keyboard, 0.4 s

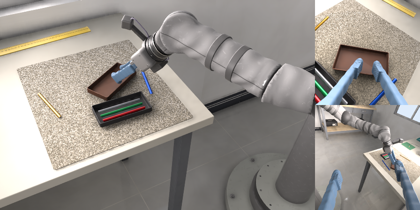R 242 329 1007, -22 41 -88, -93 -36 6, 124. L -83 576 725, -57 75 34, 51 0 86, 23. Camera 612, 2 69 72, 100 -3 0

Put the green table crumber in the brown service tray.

L> d5 r2 s30 q16 l13 x16
